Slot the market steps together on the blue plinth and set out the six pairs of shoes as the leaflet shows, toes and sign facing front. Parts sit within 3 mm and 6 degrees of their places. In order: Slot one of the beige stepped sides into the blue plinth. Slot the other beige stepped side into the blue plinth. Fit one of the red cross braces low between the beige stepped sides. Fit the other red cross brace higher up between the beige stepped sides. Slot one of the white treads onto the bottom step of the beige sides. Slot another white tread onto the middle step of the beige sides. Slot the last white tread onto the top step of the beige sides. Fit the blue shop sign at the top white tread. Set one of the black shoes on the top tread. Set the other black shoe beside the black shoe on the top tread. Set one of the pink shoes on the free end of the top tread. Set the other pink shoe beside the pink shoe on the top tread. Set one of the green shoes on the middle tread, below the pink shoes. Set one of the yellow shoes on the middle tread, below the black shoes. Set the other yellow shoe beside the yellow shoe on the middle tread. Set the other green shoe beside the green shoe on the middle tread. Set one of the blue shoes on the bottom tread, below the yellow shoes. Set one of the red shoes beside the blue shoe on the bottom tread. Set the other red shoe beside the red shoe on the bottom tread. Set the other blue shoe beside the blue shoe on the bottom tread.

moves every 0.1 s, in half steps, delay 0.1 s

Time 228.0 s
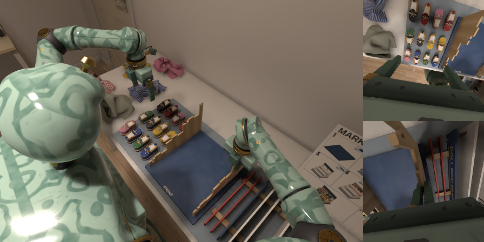C549 R546666334499600500566500425006e560606264 L459635404500600500567500425110e388583412

R503500495
R501500496498498498500
R500500498
R500500498498500498500
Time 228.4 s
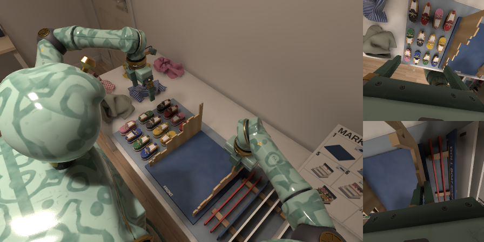C549 R547666334498600500566501425006e560606263 L459635404500600500567500425110e388583412

R500500498498502498500
R498502500
R498502502
R498500502500500500500
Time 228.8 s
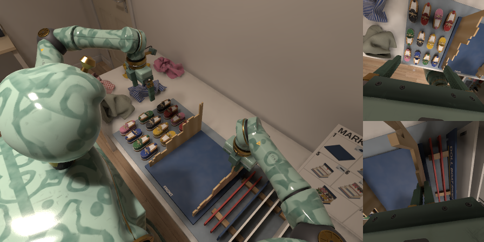C549 R546667334499600499566500425006e560606264 L459635404500600500567500425110e388583412

hold
R498498498
hold
hold
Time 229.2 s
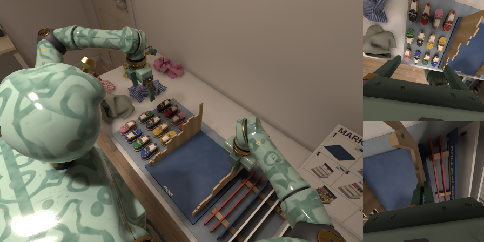C549 R546667334499600499566500425006e560606264 L459635403500600500567500425110e388583412

R500504500
R500510498
R500512498
R500508498
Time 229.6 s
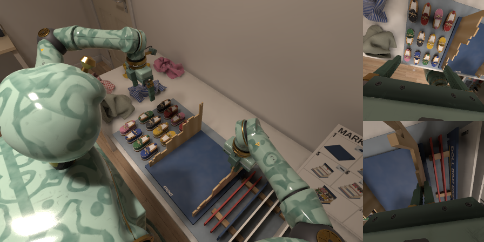C549 R546669334499600499566500425006e560607264 L459635404500600500567500425110e388583412

hold
hold
R500500500500500500518
hold
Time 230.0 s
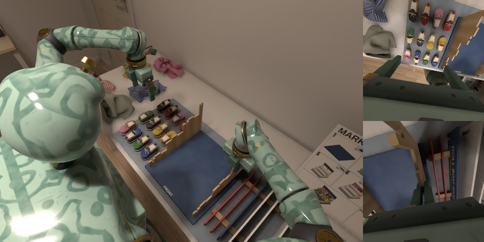C549 R546669334499600499566500425008e560607264 L459635404500600500567500425110e388583412

hold
hold
hold
hold
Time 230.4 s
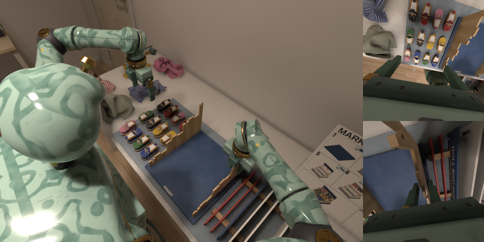C549 R546670334499600499566500425024e560607264 L459635404500600500567500425110e388583412

hold
hold
R500478498
R499456496500500500491
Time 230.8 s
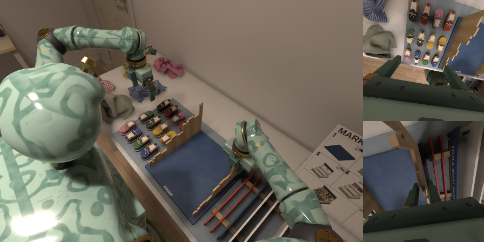C549 R546669334499600499566500425024e560607264 L459635404500600500567500425110e388583412

R502442483
R506444466
R512480436
R517524412500500498500
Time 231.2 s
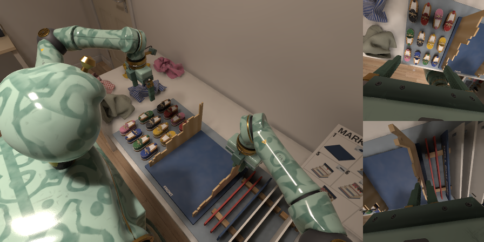C549 R547658329499600500566500425015e561602260 L459635404500600500567500425110e388583412

R516566416
R512588438
R506592464
R502582483
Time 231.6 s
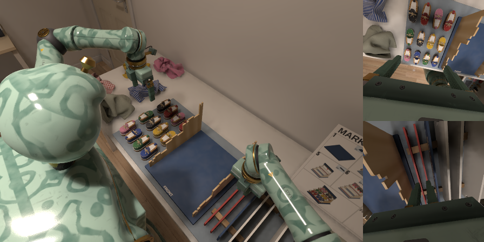C549 R550670315500600500566500425015e562607244 L459635403500600500567500425110e388583412

R501562494
R500540498
R500520500
hold
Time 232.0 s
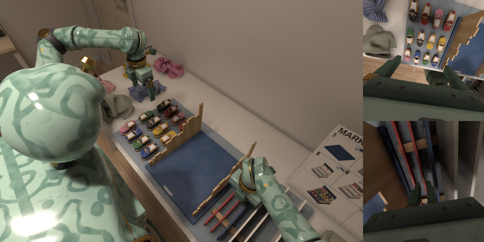C549 R551685312499600499566500425015e561614243 L459635404500600500567500425110e388583412

hold
hold
hold
R498512498
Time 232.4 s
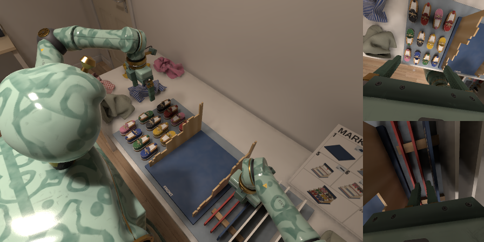C549 R551685312500600499566500425015e561614243 L459635404500600500567500425110e388583412

R498526498
R500534500
R500536500
R500532500
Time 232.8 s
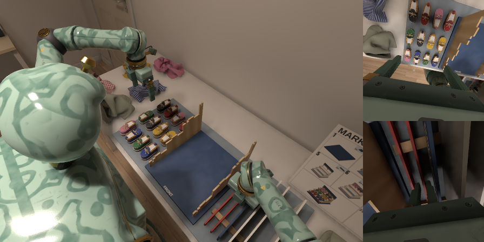C549 R551691312499600499566500425015e561617243 L459635404500600500567500425110e388583412

R500526498
hold
R498504500
hold
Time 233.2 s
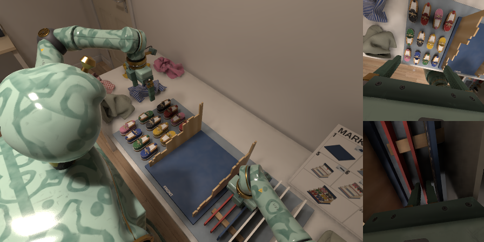C549 R551696312500600499566500425015e560620244 L459635404500600500567500425110e388583412

R500500500500500500485
R500498498
hold
hold
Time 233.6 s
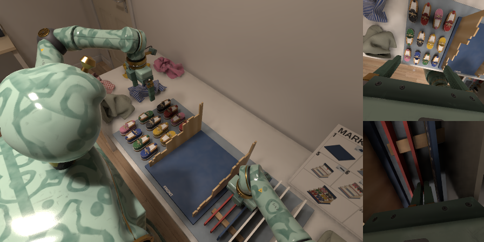C549 R551696312500600499566500425005e560620244 L459635404500600500567500425110e388583412

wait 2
R500476500
R500448500
R498416500
R498394498
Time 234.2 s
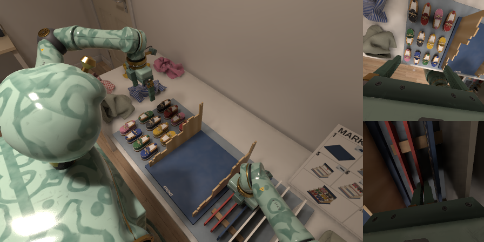C549 R551690312500600500566500425005e561617243 L459635404500600500567500425110e388583412

R494378499498496500500
R490374502498492500500
R482374504500488500500
R475376506500482500500
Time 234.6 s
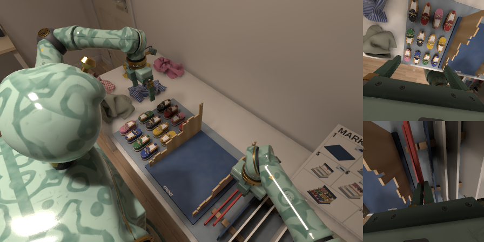C549 R550670313500600499567500426005e562605242 L459635403500600500567500425110e388583412

R459382509498470500500
R444392515498460500500
R424424519500448500500e492446539
R413460522500438502500
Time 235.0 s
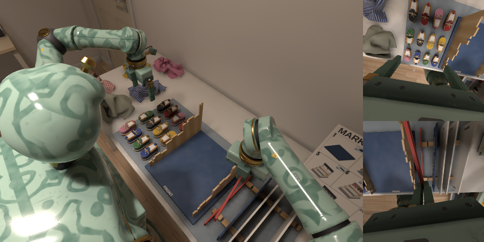C549 R542641315500600499582499442005e561592246 L459635403500600500567500425110e388583412

R407494523498432502500
R405514524500432502500
R407524523500432502500
R407526523500432502500
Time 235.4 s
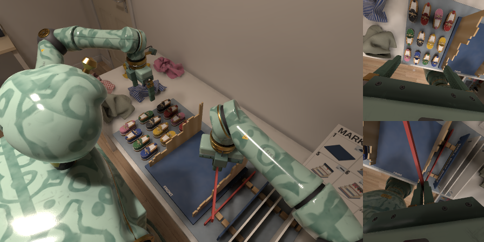C549 R523638320500600499599500486005e559587258 L459635404500600500567500425110e388584412

R407532523500434502500
R407542523502434502500
R411566523502436502500
R421588520500444502500
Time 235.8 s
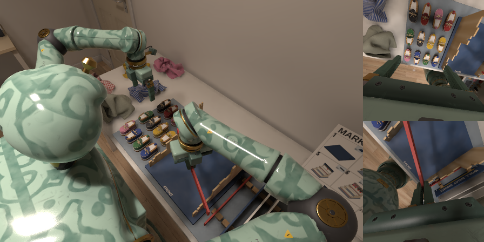C549 R503645325500600499594500535005e555589275 L459635404500600500567500425110e388584412

R438606516500456502500
R458612512502470502500
R477600505502484502500
R490580500
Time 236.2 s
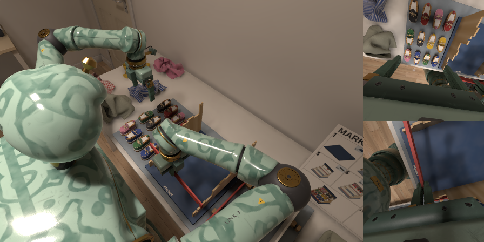C549 R490666328500600499577501564005e550600290 L459635404500600500567500425110e388584412

R498558500
R500540500
R498520498
hold
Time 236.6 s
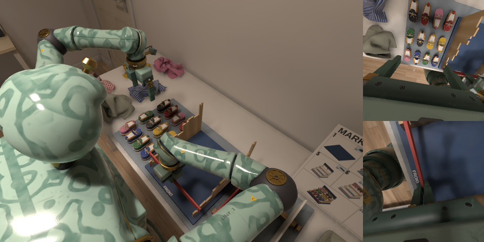C549 R489678328500600499575501566005e549608291 L459635404500600500567500425110e388584412

R500500500
hold
hold
hold
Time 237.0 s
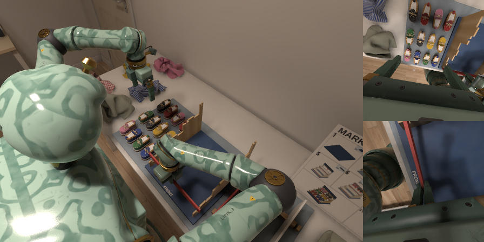C549 R489680328500600499575501566005e549609291 L459635404500600500567500425110e388584412

hold
R498506498
R498512500
R498512500
R500508500
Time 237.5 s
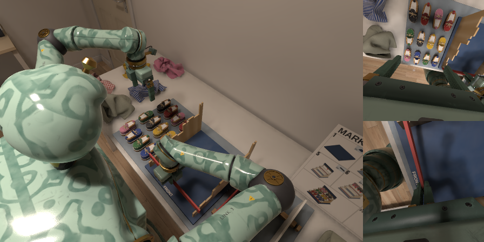C549 R489682328500600499576501566005e548609292 L459635404500600500567500425110e388584412

R498504498
R498502498500500500500
R500502500
R504502499
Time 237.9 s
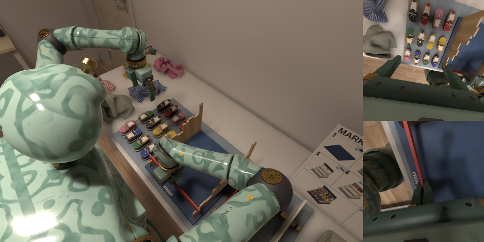C549 R489683328501600498575501566005e548610292 L459635404500600500567500425110e388584412

R502504500
R498506500
R496506501
hold
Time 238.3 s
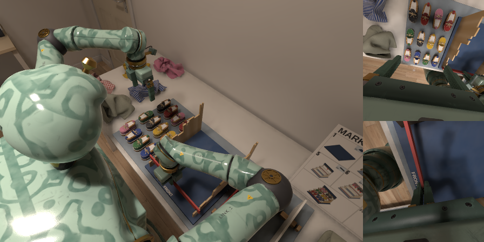C549 R489684328501600498576501566005e548610292 L459635404500600500567500425110e388584412

hold
hold
hold
hold
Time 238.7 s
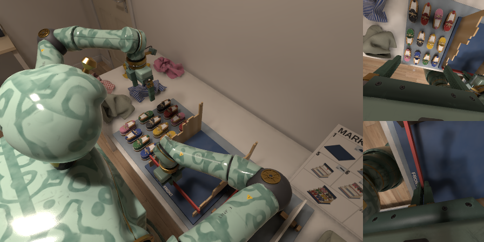C549 R489684328501600498575501566005e548611293 L459635404500600500567500425110e388584412

hold
R500484498
R500472498
R500482498502500502500
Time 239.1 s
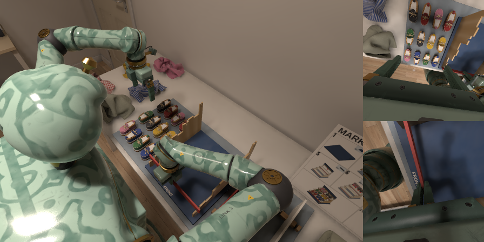C549 R489682328500600499575501566005e548610292 L459635404500600500567500425110e388584412

R498502500503500503500
R500510500
R500508500
R502504500
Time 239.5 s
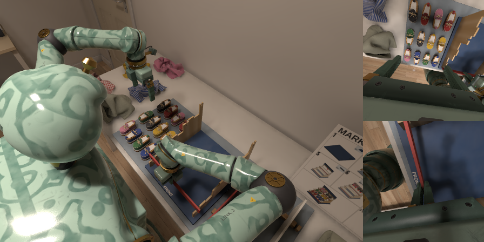C549 R489682328498600500575501566005e549610291 L459635404500600500567500425110e388584412

hold
R500500498
R496502499
R496504499
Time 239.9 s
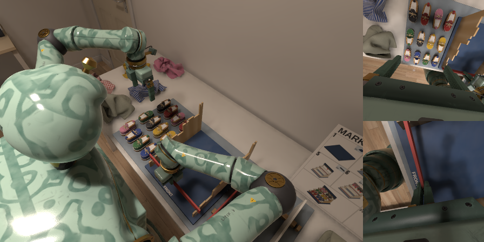C549 R489682328498600500576501566005e549610291 L459635404500600500567500425110e388584412

R500506500
hold
R500502500502500502500
hold
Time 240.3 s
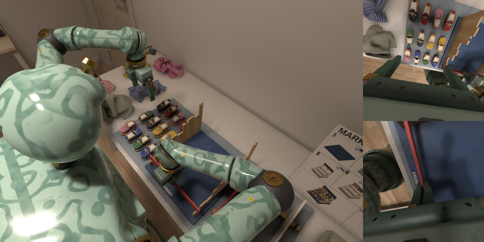C549 R489683328499600499576501565005e549611291 L459635404500600500567500425110e388584412

hold
R500490500
R500482500500500500500
R500488498500500502500
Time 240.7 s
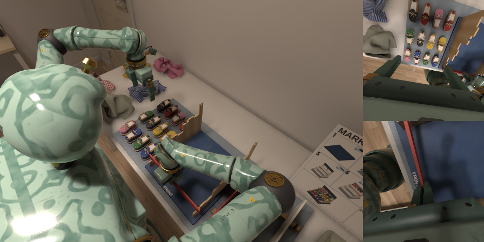C549 R489682328499600500576501566005e549610291 L459635404500600500567500425110e388584412

R500500498502498502500
R502508498502498502500
R500508498
hold
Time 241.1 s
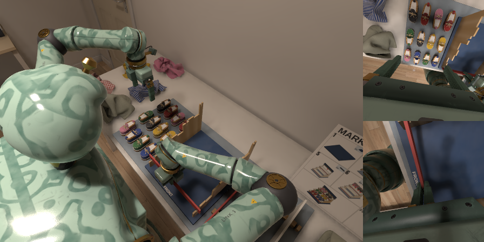C549 R489682328497600501575501566005e550610290 L459635404500600500567500425110e388584412

R498502498
R500502500
R504504499
R502506500
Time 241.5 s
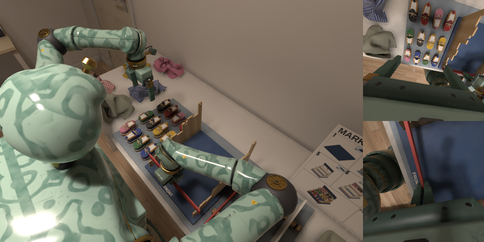C549 R489683328497600502575501566005e550611290 L459635404500600500567500425110e388584412

R500506498
hold
R500502498
R500502498
hold
R500498498
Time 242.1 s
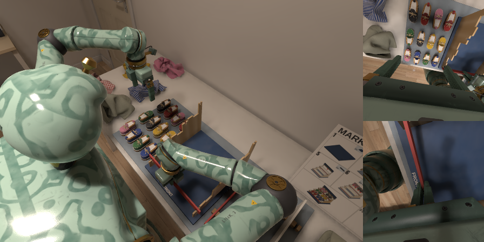C549 R489684328497600502575501566005e550612289 L459635404500600500567500425110e388584412

R500486498500500500500
R498474500
R497484503498500498500
R497502503495502495500
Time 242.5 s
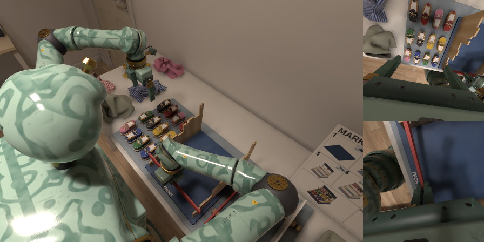C549 R489681328497600502575501566005e550610289 L459635404500600500567500425110e388584412

R498510500495502495500
R500508500
R500504500
R500502500
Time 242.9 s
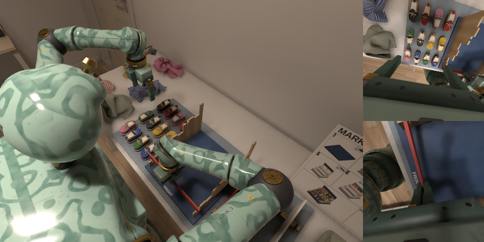C549 R489682329500600499576501565005e548610292 L459635404500600500567500425110e388584412

R498502498
R496502499
R498504498
R500506500
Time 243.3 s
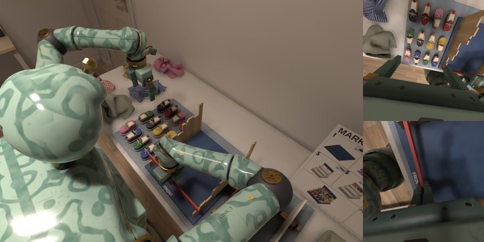C549 R488683329500600499576501565005e548610293 L459635404500600500567500425110e388584412

hold
R500502500
hold
hold
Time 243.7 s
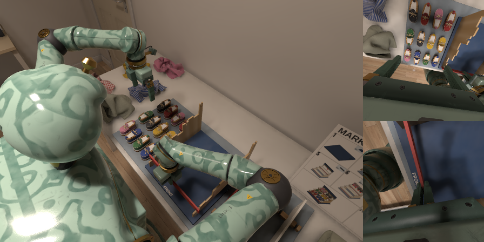C549 R488683329500600498576501565005e548610293 L459635404500600500567500425110e388584412

hold
hold
hold
hold
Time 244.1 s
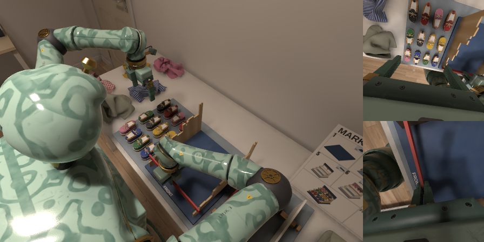C549 R488683329500600498576501565005e548610293 L459635404500600500567500425110e388584412

hold
hold
hold
R500488500
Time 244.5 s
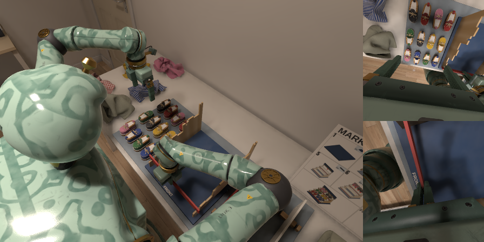C549 R488683329500600498576501565005e548610293 L459635404500600500567500425110e388584412

R500478498
hold
R502500498503498503500
R502506498
